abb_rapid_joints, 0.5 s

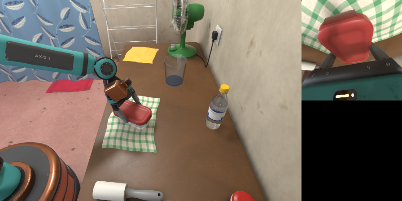R joints -23 9 109 -29 47 68, 744 208 60, 41 -21 -89, 46 89 0, 97. Camera 865 -279 601, -5 72 -70, 100 2 -5
MoveAbsJ [-23.4,9.0,109.2,-29.1,47.4,68.3], vmax, fine, tool0;
g_MoveTo 97.0;

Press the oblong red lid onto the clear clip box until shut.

MoveAbsJ [-23.3,9.4,109.7,-29.5,46.7,68.8], vmax, fine, tool0;
g_MoveTo 87.1;
